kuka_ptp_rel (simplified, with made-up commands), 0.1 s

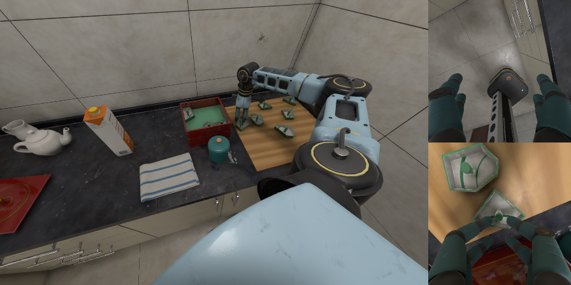R joints 77 80 -85 85 -91 82 55, 444 -503 813, -1 1 -100, -65 76 1, 21, tips 19 -19 131, 19 19 131, -19 18 131, -19 -18 131. L joints 115 109 -97 133 -84 108 -23, 289 406 940, 0 0 -100, 67 -74 0, 112, tips 19 66 131, 19 -66 131, -19 -66 131, -19 66 131. Torso joints 605. Base. Head -40 52. Camera 110 -49 1299, 47 -40 -78, -64 -77 0

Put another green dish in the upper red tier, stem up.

R: PTP_REL {A1 -0.52, A2 -0.23, A3 -0.19, A4 -0.29, A5 -0.03, A6 -0.71, A7 -0.06}
R: GRIP(23.0)
